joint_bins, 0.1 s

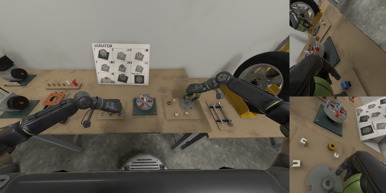R joints 58 63 -67 86 108 -61 -61, 481 -303 833, 0 0 -100, 32 95 1, 19, tips 15 23 124, 15 71 125, 6 43 74, -10 40 66, -21 39 60. L joints 39 60 -56 119 77 -51 -49, 399 159 819, 30 -1 -96, 0 100 -1, 16, tips 15 -25 124, 15 -69 126, 7 -44 75, -10 -40 66, -21 -39 59. Torso joints 390. Base. Head -1 51. Camera 98 -2 1352, 62 -1 -78, -2 -100 0

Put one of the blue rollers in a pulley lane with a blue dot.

128 128 128 128 128 128 128 51 128 128 128 128 128 128 128 128 128 128 128 128 128 128 128 127 128 127 127 127 129 127 42 128 128 128 128 128 128 128 128 128 128 128 128 128 128 128 128 128 128 128 128 128
